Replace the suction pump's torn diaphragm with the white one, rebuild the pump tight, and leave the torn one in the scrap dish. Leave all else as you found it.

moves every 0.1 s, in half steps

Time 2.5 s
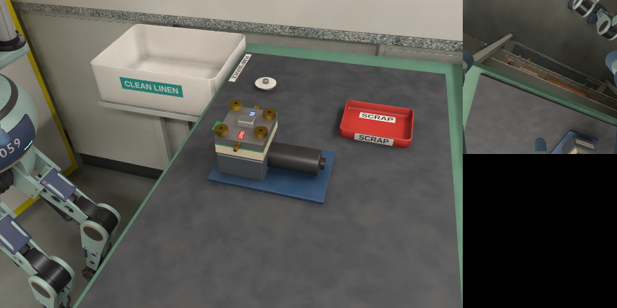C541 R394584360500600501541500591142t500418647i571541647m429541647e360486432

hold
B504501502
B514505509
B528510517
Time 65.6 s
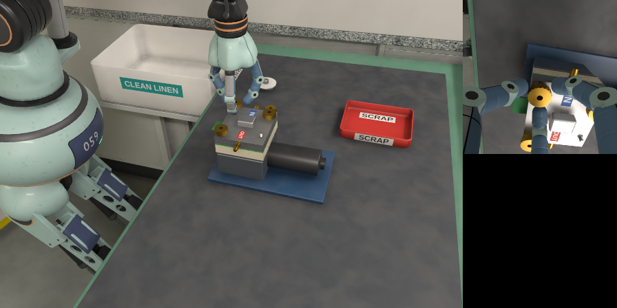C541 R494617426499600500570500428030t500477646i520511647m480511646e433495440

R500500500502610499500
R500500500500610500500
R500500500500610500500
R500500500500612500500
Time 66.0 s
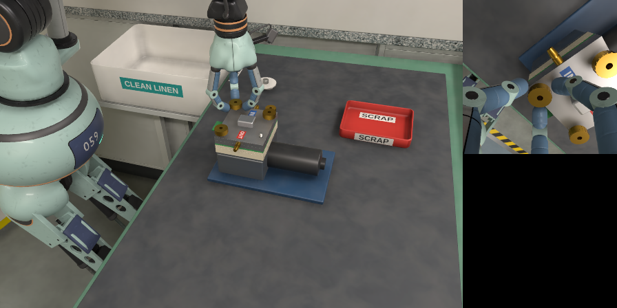C541 R494617426500600500494500400030t500477646i520511647m480511646e433495440

R500500500500610500500
R500500500500608500500
R500500500500610500500
R500500500500604500500
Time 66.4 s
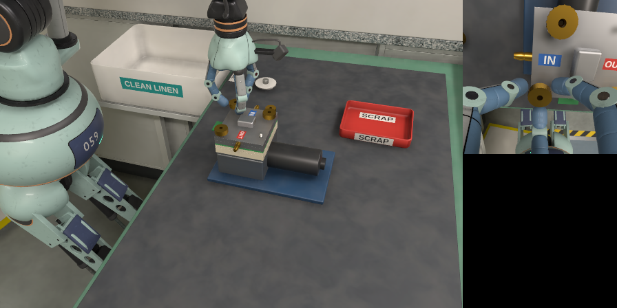C541 R494617426500600500429500430030t500477646i520511647m480511646e433495440

R500500500500566500500
hold
hold
R500500500500500500500
Rt500505500i494497499m504498500
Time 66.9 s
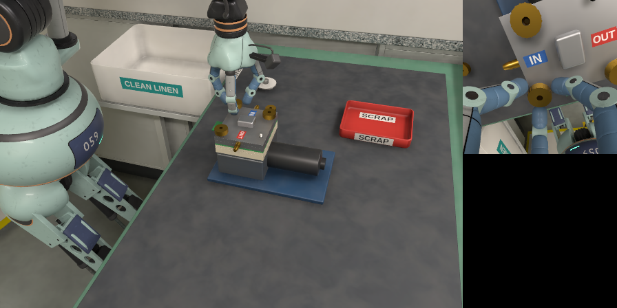C541 R494617426500600500407500462030t500477646i520511647m480511646e433495440

hold
R500500500500498500500t500505500m504498500
R500500500500496500500t500501500i499500500m504498500
R500500500500488500500t500501499i498499499m501499499
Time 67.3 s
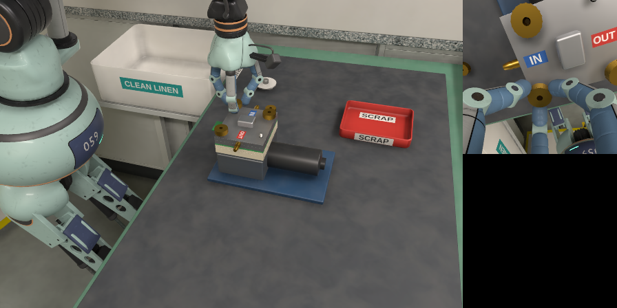C541 R494617426500600500408500461022t500481647i517510647m483510647e433495440

R500500500500450500500t500507497i491494496m509495496
R500500500500410500500t500512494i485491491m514492492
R500500500500394500500t500513494i484490491m516492492
R500498500500392500500t500514494i483489490m517492491
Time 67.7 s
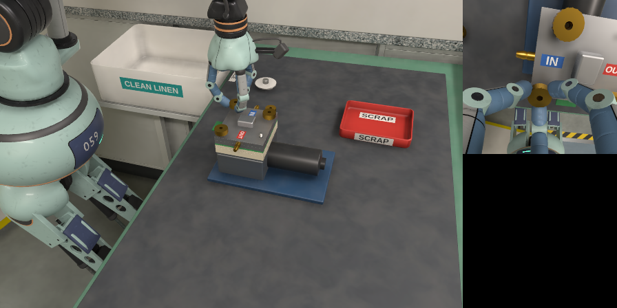C541 R494618426500600500435500424020t500482646i515509646m484508646e433495440

R500498500500388500500t500515493i482488489m519491489
R500498500500388500500i481487488m520490488
R500498500500390500500
R500498500500390500500m519490489
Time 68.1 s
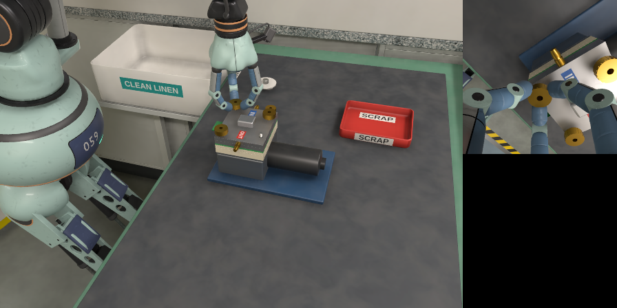C541 R494618426500600500523500403019t500482646i515509646m485508646e433495440

R500498500500390500500
R500498500500390500500
R500498500500390500500
R500498500499390498500
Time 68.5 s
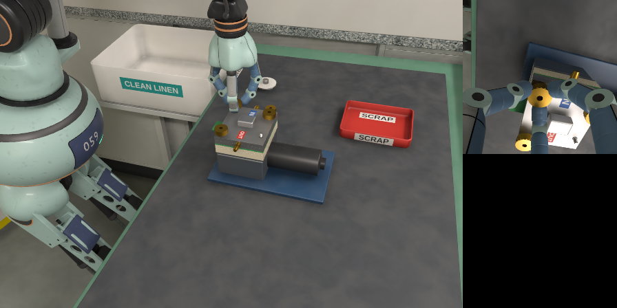C541 R494617426500600500582500443019t500482646i515509646m484508646e433495440

R500498500499390498500
R500498500500390500500
R500498500498390501500
R500498500498390501500
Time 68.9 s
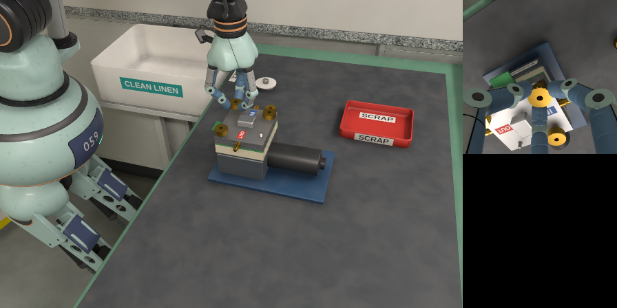C541 R494617426500600500595500533019t500482646i515509646m485508646e432495440

R500498500500390500500
R500498500500390500500
R500498500499390498500
R500498500500390500500m520491489
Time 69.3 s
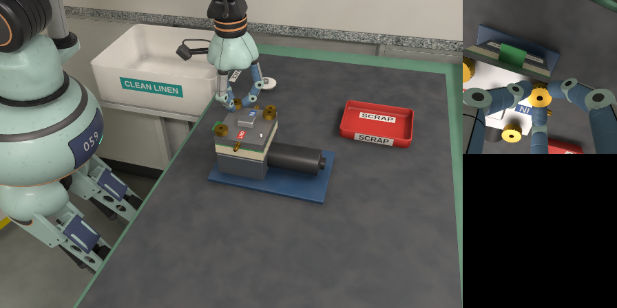C541 R494617426500600500549500587019t500482646i515509646m485508646e432495440

R500498500500390500500
R500498500500390500500
R500498500499390498500
R500498500499388498500
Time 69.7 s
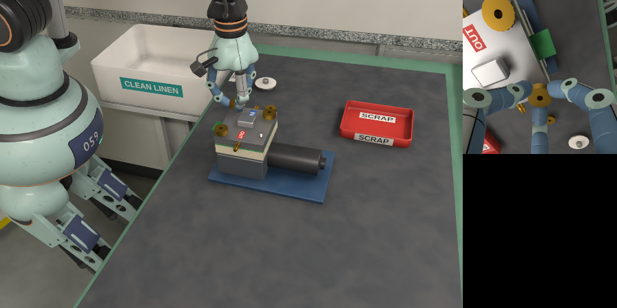C541 R494617426500600500459500591019t500483646i515509646m485509646e432495440

R500498500497388500500
R500498500498398501500
R500498500500436500500
R500498500500478500500
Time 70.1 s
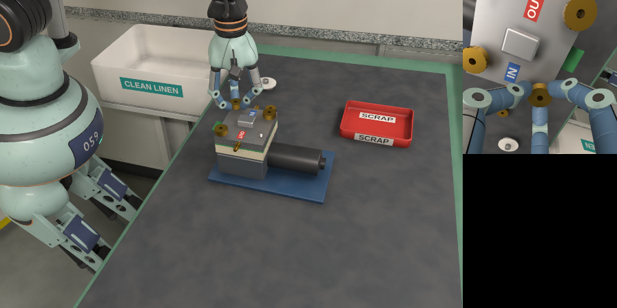C541 R494617426500600500411500546019t500483646i515509646m485509646e432495440

Rt500513494i484488490m516492491
Rt500510495i487490492m513494493
hold
hold
hold
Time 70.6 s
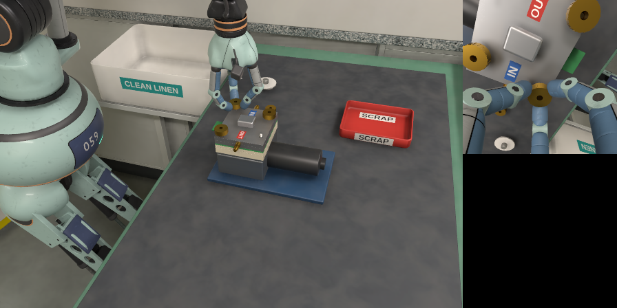C541 R494617426500600500409500542019t500482646i516508646m485509646e432495440

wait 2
R500498500500502500500t500506498i493495497m507497497
R500498500500512500500t500500501i499500500m501500500
R500498500502550499500t500498500i502501500m498501500
R500498500502588499500t500496500i503502500m497502500
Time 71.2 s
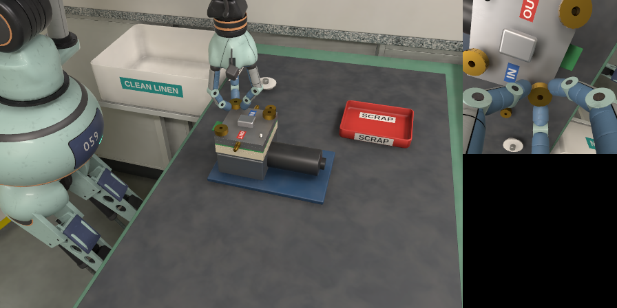C541 R494617426500600500414500550022t500481647i517509647m484510647e432495440

R500500500500606500500t500497499i502502499
R500500500500610500500
R500500500500612500500i501501500m498500500
R500500500501610502500t500499500i501501500m498500500
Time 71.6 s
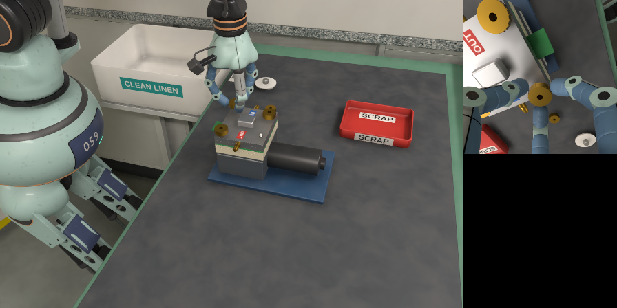C541 R494617426500600500475500597028t500478646i519510646m482512646e432495440

R500500500503610500500
R500500500500610500500i501501500
R500500500500612500500
R500500500500610500500
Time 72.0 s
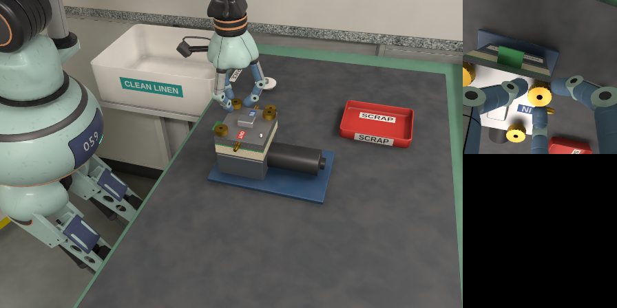C541 R494617426500600500564500577030t500477646i520511646m480512646e432495440

R500500500500610500500
R500500500502612499500
R500500500502610499500
R500500500500610500500
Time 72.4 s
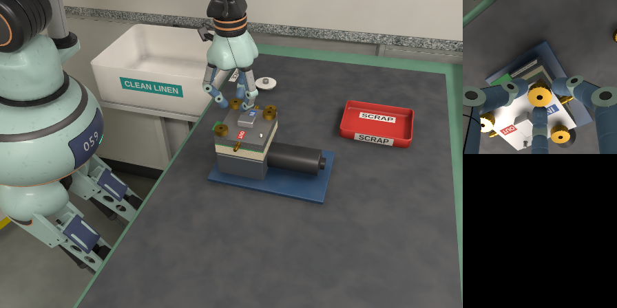C541 R494617426500600500600500504030t500477646i521511646m480512646e432495440

R500500500500612500500
R500500500502610499500
R500500500502610499500
R500500500500610500500
